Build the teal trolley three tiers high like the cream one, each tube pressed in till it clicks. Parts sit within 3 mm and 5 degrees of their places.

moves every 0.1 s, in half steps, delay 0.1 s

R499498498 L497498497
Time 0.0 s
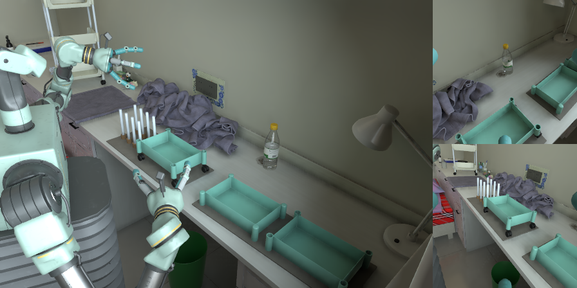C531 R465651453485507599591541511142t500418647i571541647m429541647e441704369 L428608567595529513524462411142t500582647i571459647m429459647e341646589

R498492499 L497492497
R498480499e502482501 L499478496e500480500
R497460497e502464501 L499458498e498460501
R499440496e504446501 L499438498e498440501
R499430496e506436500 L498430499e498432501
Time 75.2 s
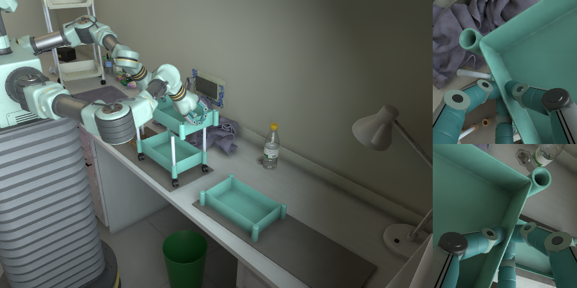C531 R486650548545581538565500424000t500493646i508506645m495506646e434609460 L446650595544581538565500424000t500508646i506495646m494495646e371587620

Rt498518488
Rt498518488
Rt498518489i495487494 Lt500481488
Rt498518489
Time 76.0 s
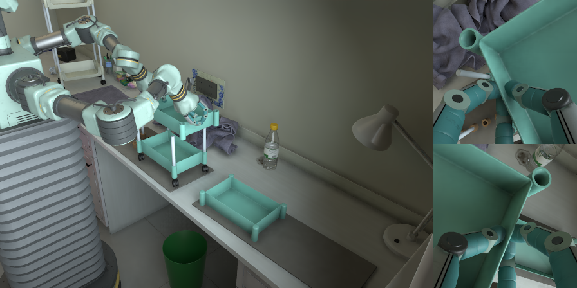C531 R487650547544581538565500424000t500493645i508506645m495506646e434609460 L446650594544581538565500424000t500508646i506495646m494495646e371586620

Rt498518488
Rt498518488
Rt498518488
R491498513t498518488m510483489 L490498509
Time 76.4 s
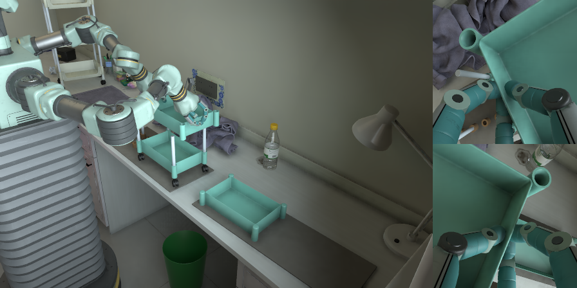C531 R487650547544581538565500424000t500493645i508506645m495506646e434609460 L446650594544581538565500424000t500508646i506495646m494495646e371586620

R479502533500498500500t498518488 L477502530
R462508561t498518488 L461506558501500502500
R443512590499498502500t498518489 L442510586499498502500
R436518602499498502500t498518489i496487495 L435516597
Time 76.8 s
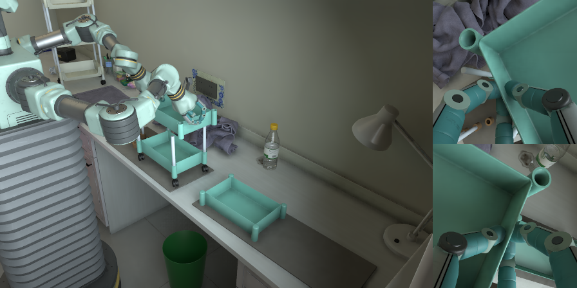C531 R483651553544581539566500425000t500493645i508506645m495506646e437610464 L442651600544581538565501424000t500508646i506495646m494495646e368586627

R443524590t498518489 L442524586
R457528567t498518489 L457526561
Rt498518489 L474520533
Rt498518489
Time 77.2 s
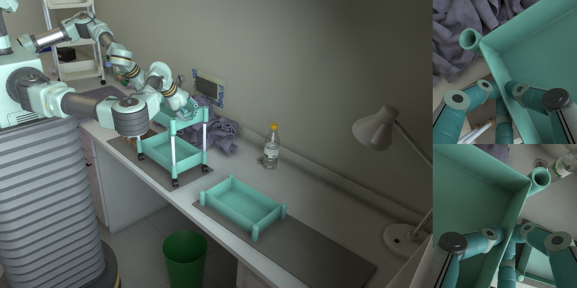C531 R476655565543582538566500425000t500492645i508505645m495506646e441610472 L435655612543582538566500425000t500508646i506495646m494495646e363586637

Rt498518488
Rt498518489
R495498506t498518489
Rt498518489m510483490
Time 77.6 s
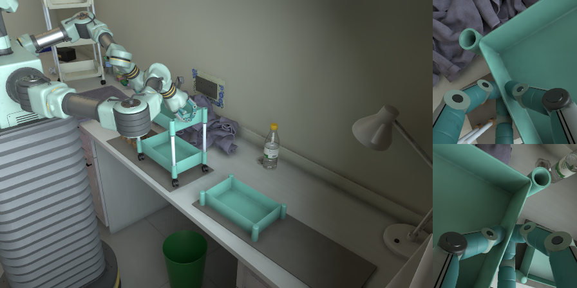C531 R475656565543582538566501425000t500492645i508505645m495506646e441611473 L434655612543582538566500425000t500508646i506495646m494495646e362586639

R495502506t498518489 L497502503
R495506504499498502500t498518489 L496506501501500502500
R495512504t498518488 L496510501499500502500
R497514503t498518488 L496512501
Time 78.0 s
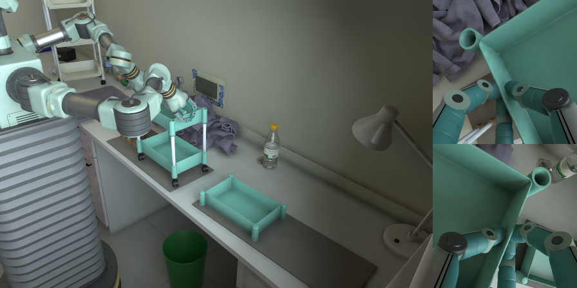C531 R475656565543582538566501425001t500492645i508505645m495506646e441611473 L434656612543582538566501425000t500508646i506495646m494495646e362586639

R497514505t498518488 L496514501
R497514505498500501500t498518488 L496514501
R495514506t498518488 L496514501
R495514504t498518489 L498514501
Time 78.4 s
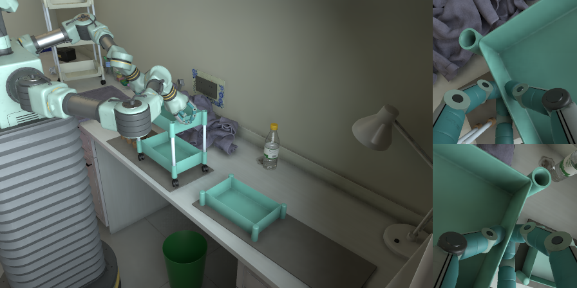C531 R475659566542583538566501425000t500492645i508505645m495505646e442612474 L434659612542583538566501425000t500508646i506495646m494496646e363588639

R495514504t498518489 L498514501
R497514503t498518489 L498514501
R497514503t498518488 L496514499
R497514503t498518488 L496514499
